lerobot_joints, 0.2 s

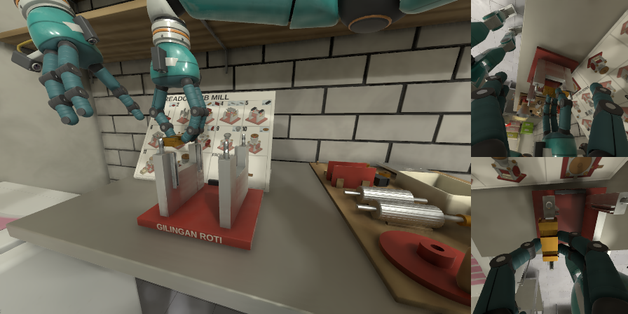R joints 102 33 -67 69 -84 100 4, 522 -36 156, -2 0 -100, -58 -82 1, 21, tips 0 -19 145, 12 18 146, -12 18 146. L joints 91 41 -49 67 -75 98 33, 532 68 196, -13 -41 -90, 96 -28 -1, 126, tips 0 75 146, 12 -74 147, -12 -74 147. Torso joints 481. Base. Head -20 14. Camera 196 -32 187, 91 -33 -24, -34 -94 0
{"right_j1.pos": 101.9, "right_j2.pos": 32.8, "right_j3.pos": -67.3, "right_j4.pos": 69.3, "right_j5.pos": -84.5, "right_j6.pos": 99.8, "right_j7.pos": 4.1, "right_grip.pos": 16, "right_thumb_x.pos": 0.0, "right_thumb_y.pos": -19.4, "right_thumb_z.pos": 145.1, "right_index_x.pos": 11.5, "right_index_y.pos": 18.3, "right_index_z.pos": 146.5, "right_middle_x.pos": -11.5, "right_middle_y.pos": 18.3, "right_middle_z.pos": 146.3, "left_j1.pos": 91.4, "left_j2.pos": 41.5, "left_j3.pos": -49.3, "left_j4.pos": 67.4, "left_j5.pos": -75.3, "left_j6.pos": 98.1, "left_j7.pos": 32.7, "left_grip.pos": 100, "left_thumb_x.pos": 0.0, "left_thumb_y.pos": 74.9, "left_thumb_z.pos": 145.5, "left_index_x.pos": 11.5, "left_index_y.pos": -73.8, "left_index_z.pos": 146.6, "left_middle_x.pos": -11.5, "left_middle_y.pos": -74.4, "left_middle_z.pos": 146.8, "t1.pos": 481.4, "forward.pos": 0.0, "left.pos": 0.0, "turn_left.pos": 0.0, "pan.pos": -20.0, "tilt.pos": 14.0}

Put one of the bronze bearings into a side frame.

{"right_j1.pos": 101.1, "right_j2.pos": 34.5, "right_j3.pos": -66.7, "right_j4.pos": 72.6, "right_j5.pos": -85.0, "right_j6.pos": 98.1, "right_j7.pos": 5.1, "right_grip.pos": 5, "right_thumb_x.pos": 0.0, "right_thumb_y.pos": -3.6, "right_thumb_z.pos": 138.5, "right_index_x.pos": 11.5, "right_index_y.pos": 5.8, "right_index_z.pos": 141.9, "right_middle_x.pos": -11.5, "right_middle_y.pos": 6.2, "right_middle_z.pos": 141.6, "left_j1.pos": 91.4, "left_j2.pos": 41.4, "left_j3.pos": -49.3, "left_j4.pos": 67.5, "left_j5.pos": -75.3, "left_j6.pos": 98.1, "left_j7.pos": 32.7, "left_grip.pos": 100, "left_thumb_x.pos": 0.0, "left_thumb_y.pos": 74.9, "left_thumb_z.pos": 145.5, "left_index_x.pos": 11.5, "left_index_y.pos": -74.4, "left_index_z.pos": 146.4, "left_middle_x.pos": -11.5, "left_middle_y.pos": -73.4, "left_middle_z.pos": 147.0, "t1.pos": 481.4, "forward.pos": 0.0, "left.pos": 0.1, "turn_left.pos": 0.0, "pan.pos": -20.0, "tilt.pos": 14.0}
